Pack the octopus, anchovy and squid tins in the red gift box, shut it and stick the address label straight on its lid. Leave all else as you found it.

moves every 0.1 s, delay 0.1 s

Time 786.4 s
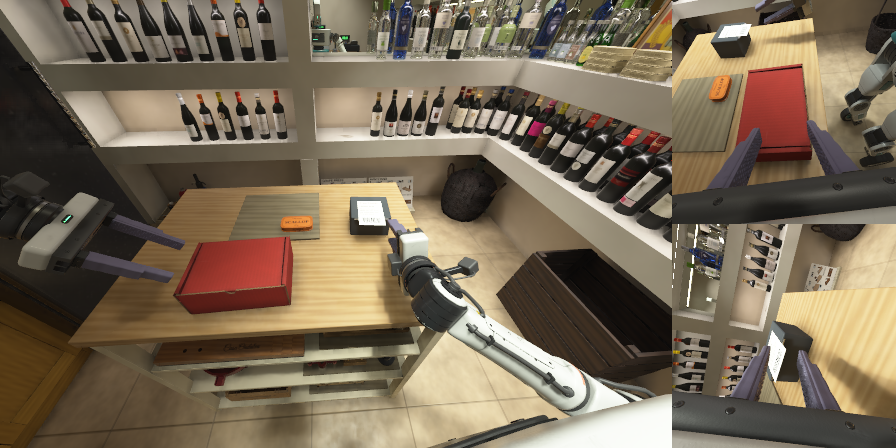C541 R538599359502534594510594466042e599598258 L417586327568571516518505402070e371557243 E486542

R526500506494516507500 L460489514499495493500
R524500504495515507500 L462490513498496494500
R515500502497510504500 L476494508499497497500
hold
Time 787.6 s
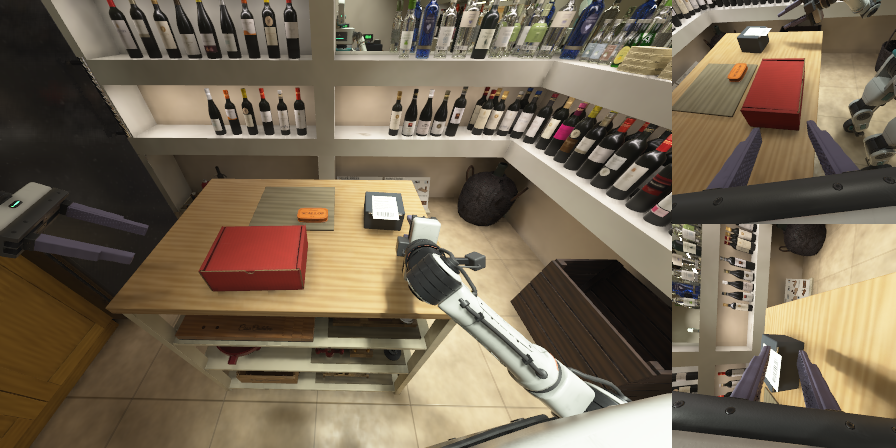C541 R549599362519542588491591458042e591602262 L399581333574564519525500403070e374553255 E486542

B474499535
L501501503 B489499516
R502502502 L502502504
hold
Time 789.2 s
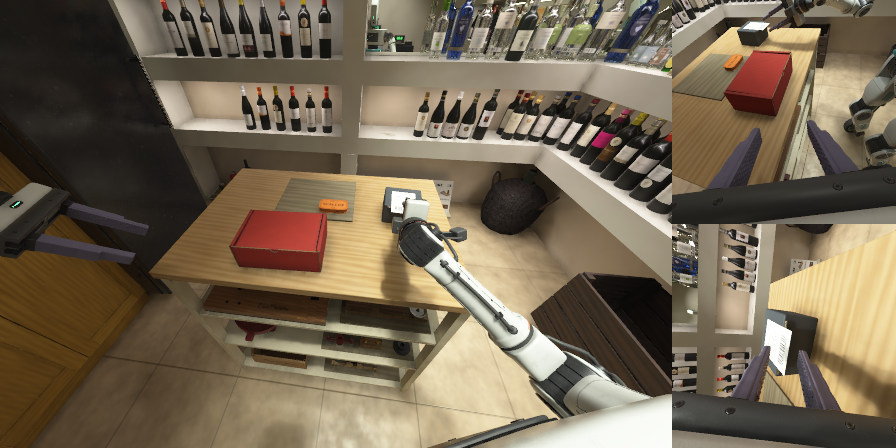C541 R551602383520542588491591459042e588600272 L400581333574564519525500403070e374553251 E486542

R502499510500500500460
R501497503500500500460
hold
R500499499500500500477
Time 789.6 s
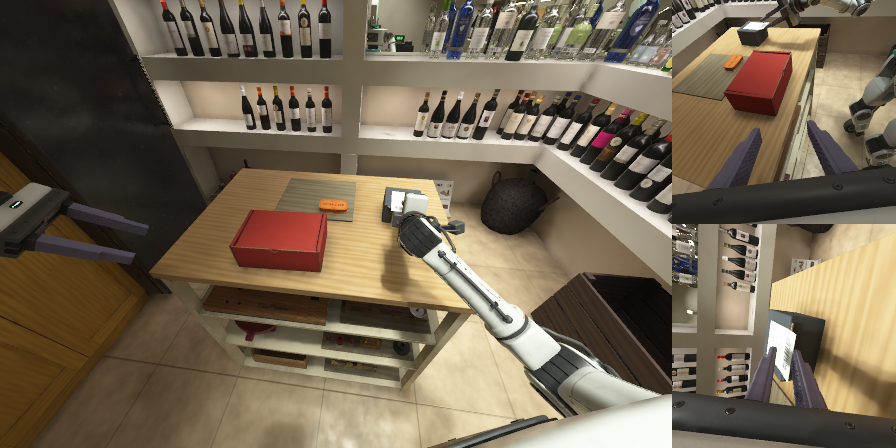C541 R552602386520543588491590458012e587599275 L400581333574564519525500403070e374553251 E486542

hold
hold
hold
hold
hold
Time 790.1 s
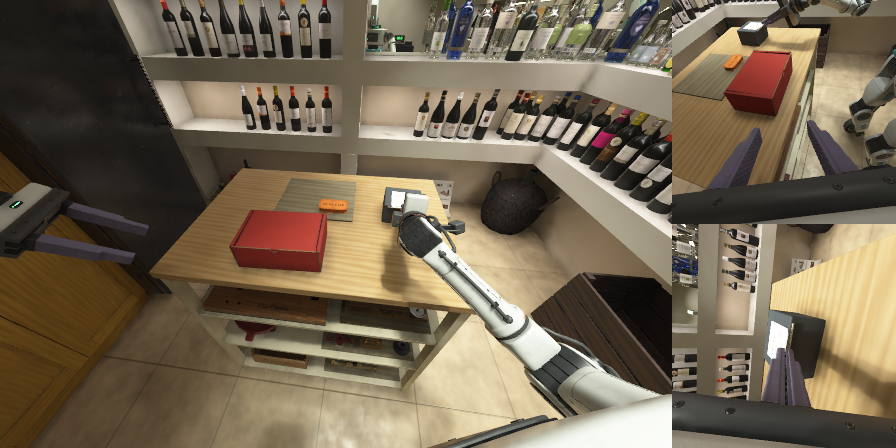C541 R552602386520542588491591459000e587599275 L400581333574564519525500403070e374553251 E486542

hold
hold
Re504497502
Re510492505
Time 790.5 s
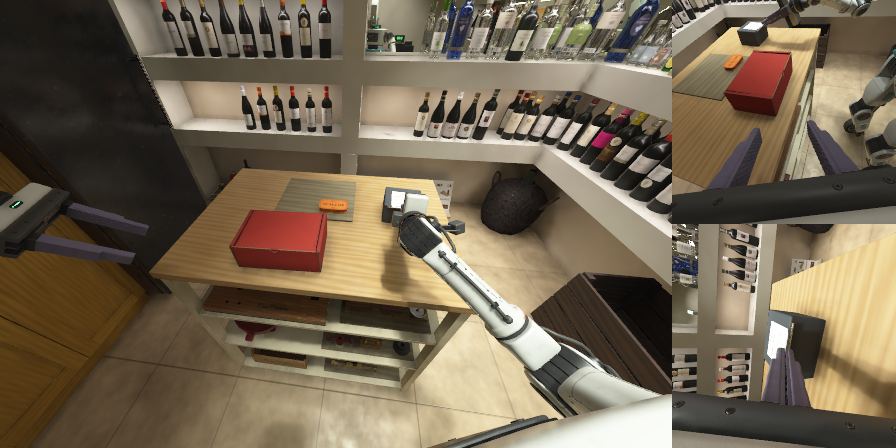C541 R552602386520542588491591459000e587599274 L400581333574564519525500403070e374553250 E486542

Re513489508
R500497500500500500500
R500490501
R500485500
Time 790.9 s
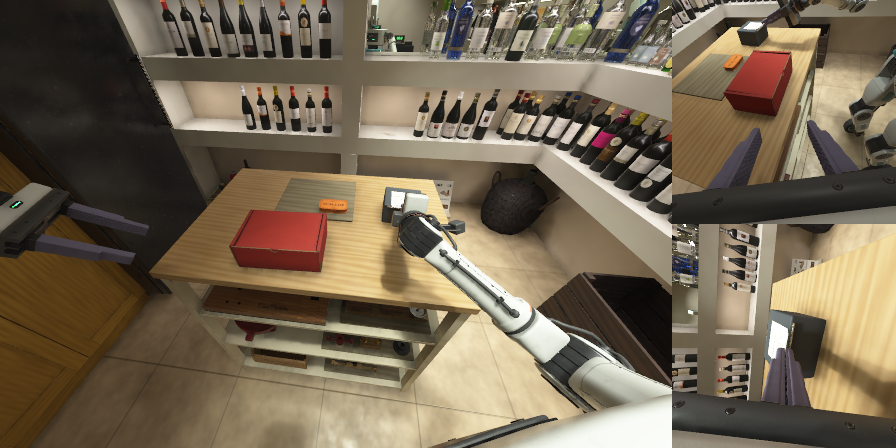C541 R552601386520542588491591459000e591595277 L400581333574564519525500403070e374553251 E486542

R501483500
R497479500
R486469499500498500500
R473468498499497500500
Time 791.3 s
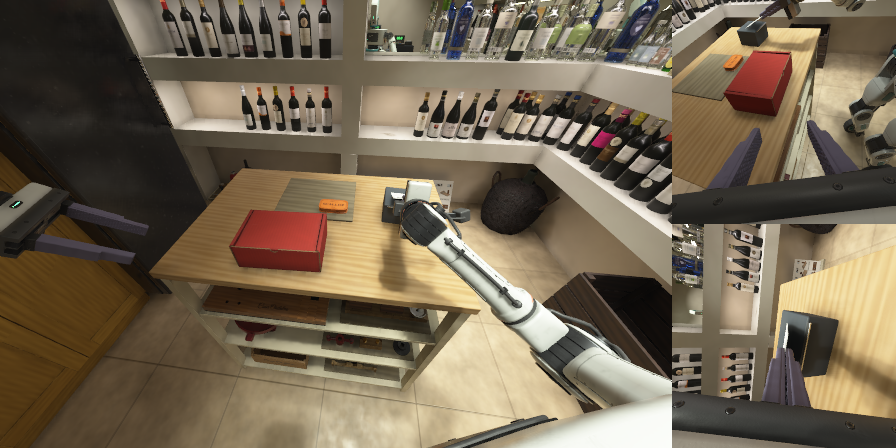C541 R551592386519543588491591458000e590594280 L400581333574564519525500403070e374553251 E486542

R460479497497496501500
R451491496497495501500
R448498495498495501500
R447500495499495501500
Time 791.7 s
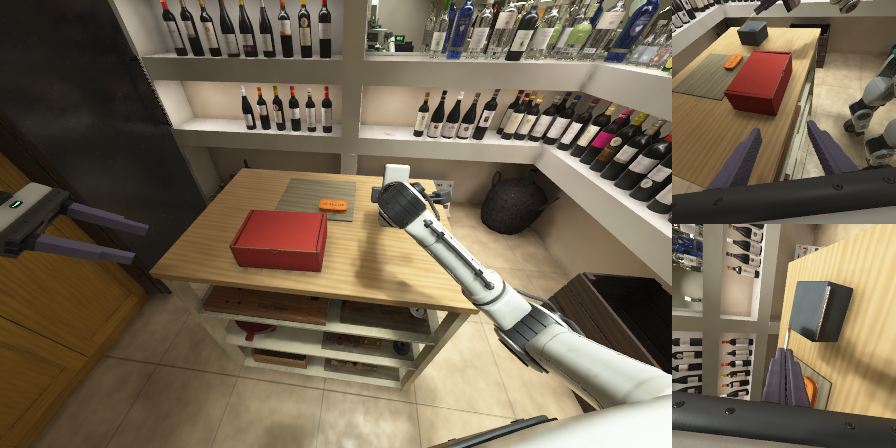C541 R532584385513546588493589455000e579592289 L400581333574564519525500403070e374553251 E486542

R447498495499494502500
R448495495500494502500
R448493496501495503500
R448493496501495503500
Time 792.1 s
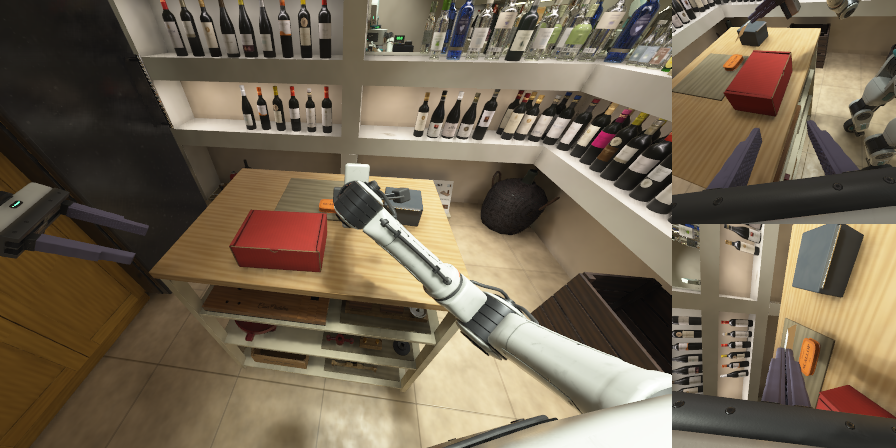C541 R509582383505547588494588454000e564592294 L400581333574564519525500403070e374553251 E486542

R449493493502496502500
R451495487502497502500
R454498479502499501500
R457501474502502499500
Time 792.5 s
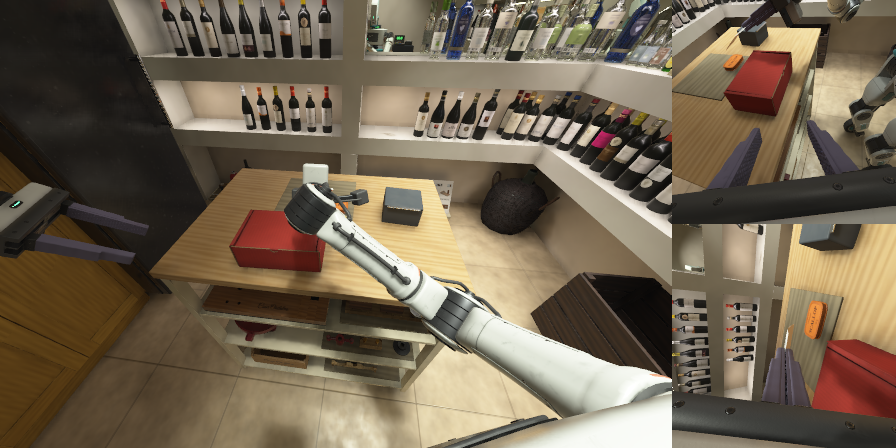C541 R486580379499544590494589456000e548590295 L400581333574564519525500403070e374553251 E486542

R460503470501504498500
R463504467501504497500
R465505465500505497500e464491490
R471504470500505497500e470489493
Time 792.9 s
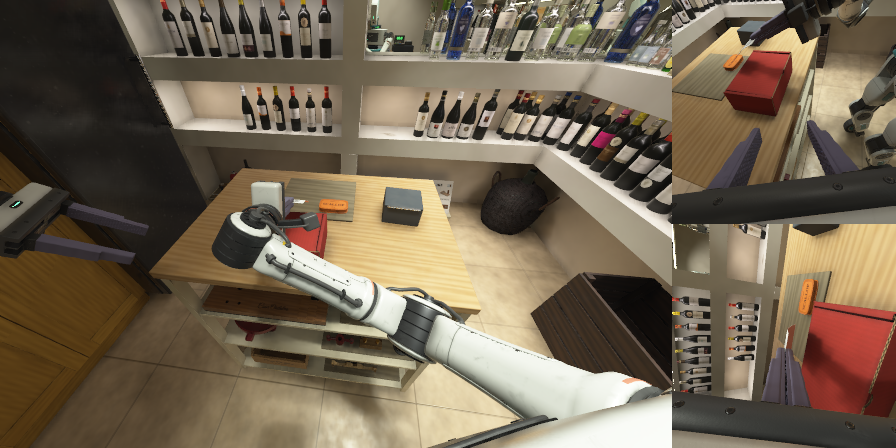C541 R468581365506542590495591458000e532588292 L400581333574564519525500403070e374553251 E486542

R485502484
hold
hold
hold
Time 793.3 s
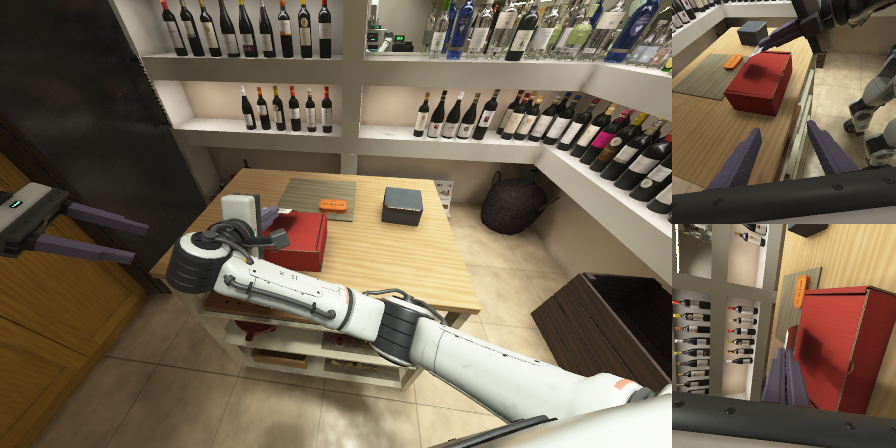C541 R462582359510542590495591458000e523585290 L400581333574564519525500403070e374553251 E486542

hold
R499513499
R499525497500499500500
R499525495
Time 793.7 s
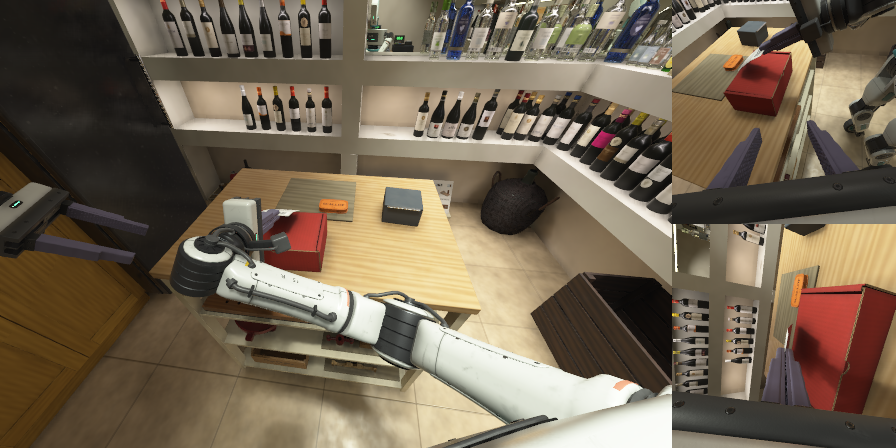C541 R462586359510542590495591458000e524586289 L400581333574564519525500403070e374553251 E486542

R499519493
R499516493
R500514494
R500514495
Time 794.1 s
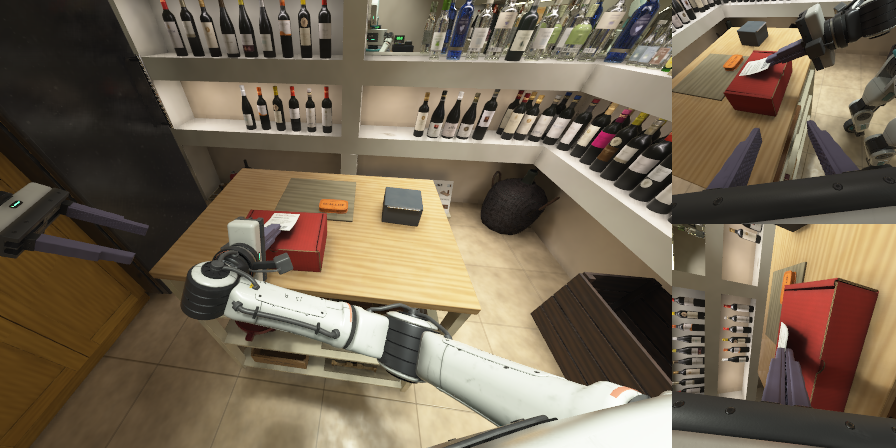C541 R462594356509542590496591458000e526590286 L400581333574564519525500403070e374553251 E486542

R499511497500500500514
R500503500
R500496502
hold
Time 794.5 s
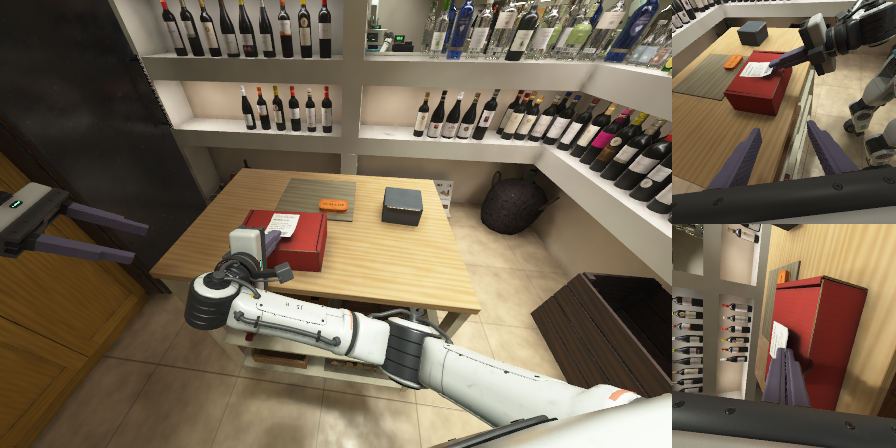C541 R462597355509542590496591458001e527592284 L400581333574564519525500403070e374553251 E486542

R500499501
hold
hold
hold
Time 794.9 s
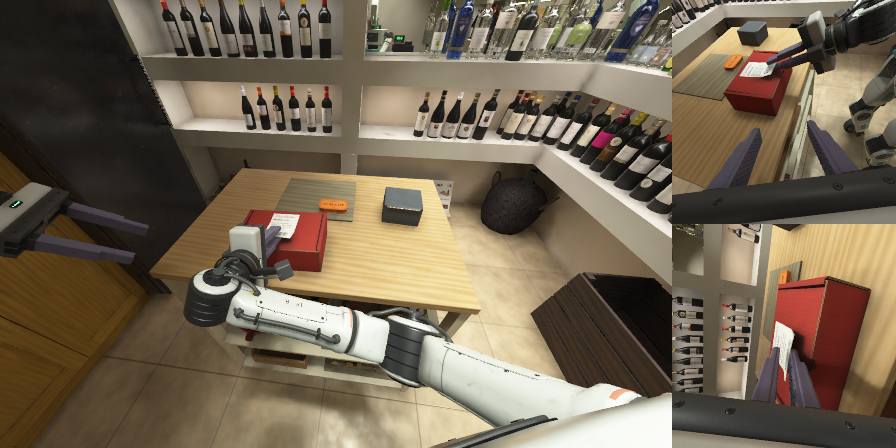C541 R462597356509542590496591458014e527591285 L400581333574564519525500403070e374553251 E486542

hold
R500499493
R499499485
R498499482
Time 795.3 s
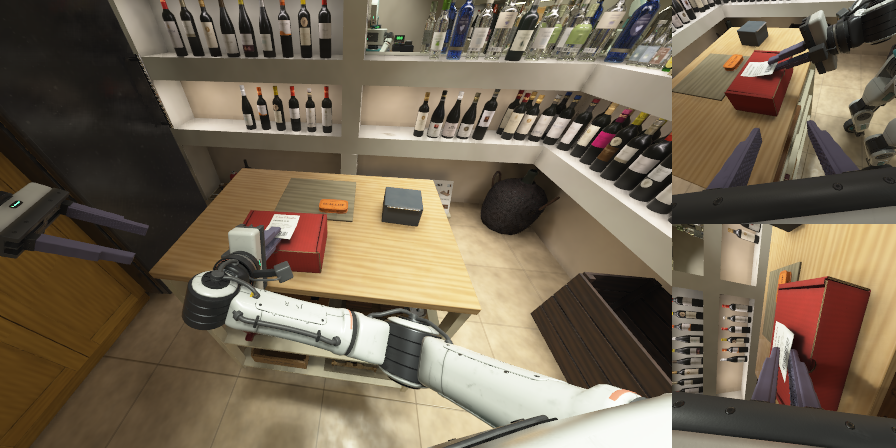C541 R462596354509542590496591458014e527592284 L400581333574564519525500403070e374553250 E486542

R499498487
R500496509
R503494533
R504495546
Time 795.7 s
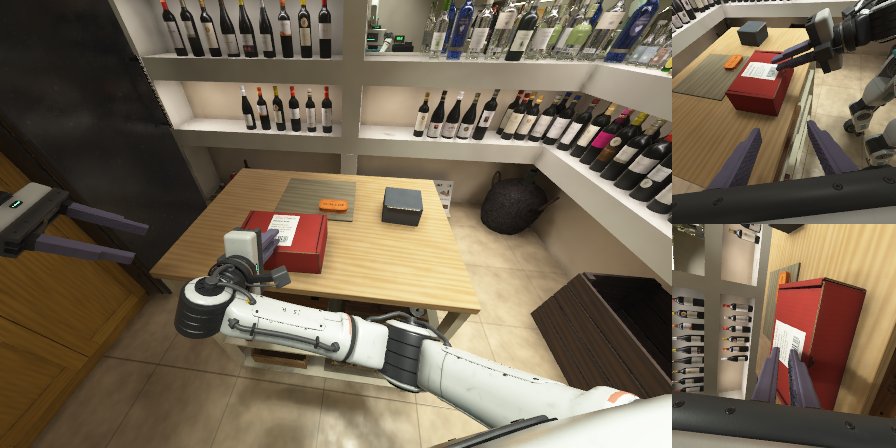C541 R462595354509542590496591458014e526592284 L400581333574564519525500403070e374553251 E486542

R504499548
R504505543
R503509534
R502510519
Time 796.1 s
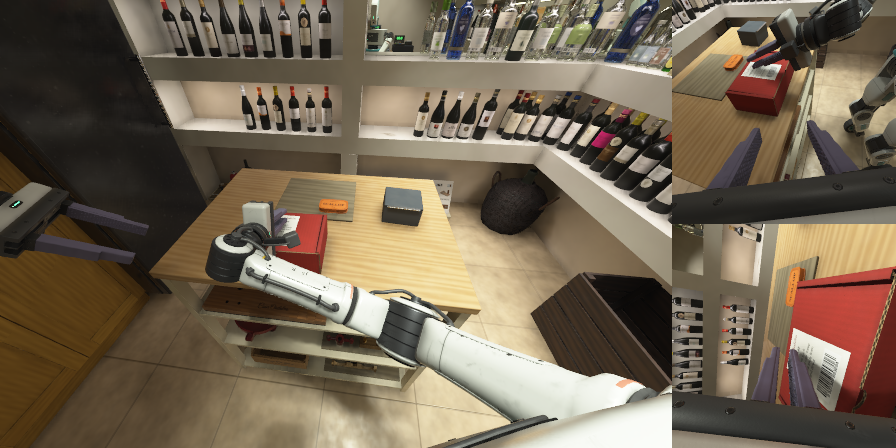C541 R464596373510542590496591458014e526587290 L400581333574564519525500403070e374553251 E486542

R500510505
hold
hold
R499499499
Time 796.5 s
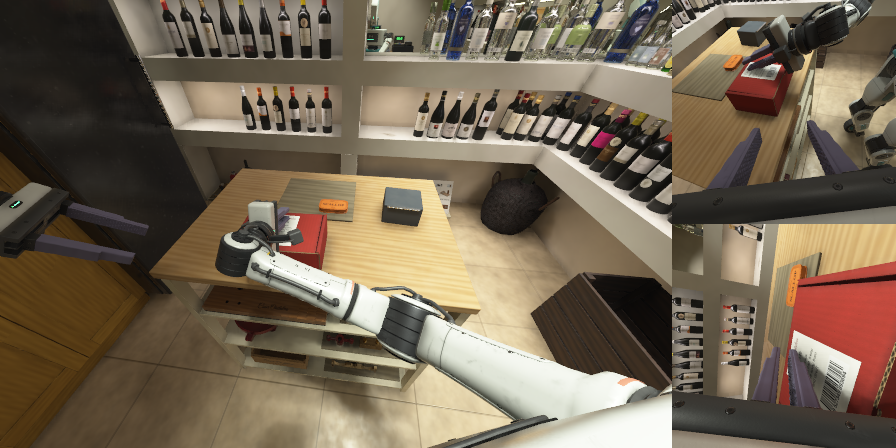C541 R464598376509541591495591459013e527586291 L400581333574564519525500403070e374553251 E486542

R499493497
R498493481e502502498
R497498468
R498507476
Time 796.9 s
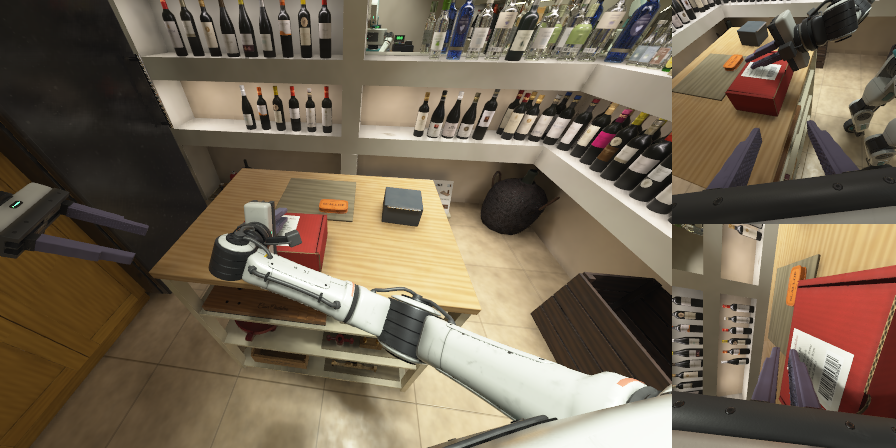C541 R463596371509542590496591458014e527586291 L400581333574564519525500403070e374553250 E486542

R499512492
R501509500
R501504500
R501498501
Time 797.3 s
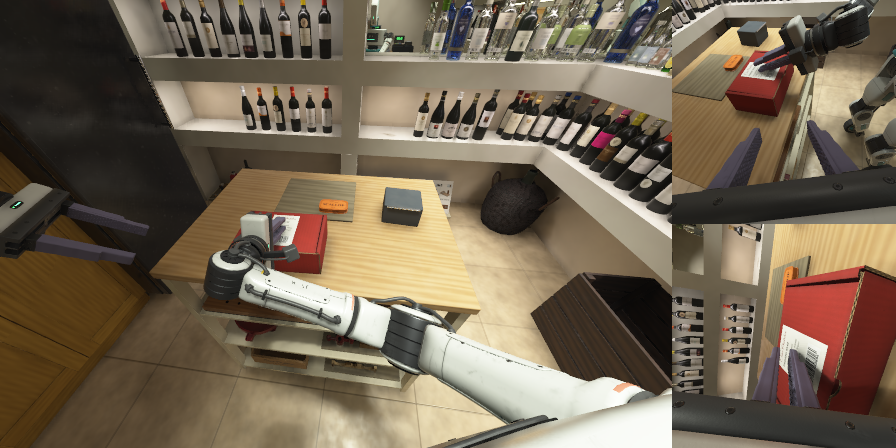C541 R463598367509541591495591459013e527589288 L400581333574564519525500403070e374553251 E486542

R500493498
R499493482
R498498468
R498506476
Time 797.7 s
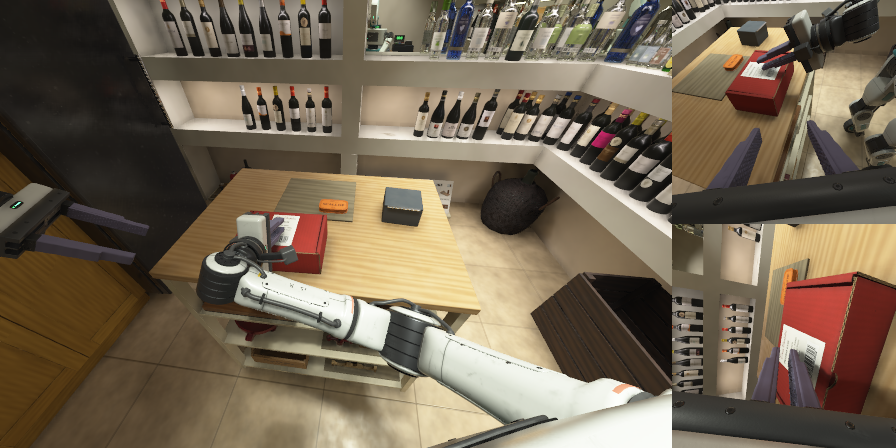C541 R462596361509542590496591458014e527589287 L400581333574564519525500403070e374553250 E486542

R499511492
R500509500
hold
R500498501
